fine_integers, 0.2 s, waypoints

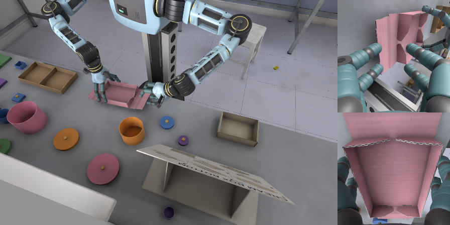R 419 70 37, -4 18 -98, -97 -24 0, 112, tips 18 -69 130, 19 68 129, -19 68 130, -19 -67 130. L 369 273 76, 19 -76 -63, 16 -61 78, 34, tips 19 25 131, 19 -25 131, -19 -25 131, -19 25 131. Base. Camera 790 680 781, -47 -32 -82, -56 83 -1
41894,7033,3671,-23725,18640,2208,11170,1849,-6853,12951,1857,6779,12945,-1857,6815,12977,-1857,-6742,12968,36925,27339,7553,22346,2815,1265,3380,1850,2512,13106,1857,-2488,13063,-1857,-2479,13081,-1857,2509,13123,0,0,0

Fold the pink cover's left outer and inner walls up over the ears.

41937,6868,3792,-23408,18406,2914,10481,1851,-5672,13356,1857,5057,13430,-1857,4985,13521,-1857,-5069,13450,36906,27418,7478,22299,2684,1316,3421,1850,2433,13096,1857,-2525,13070,-1857,-2516,13088,-1857,2520,13090,-2,-2,-1
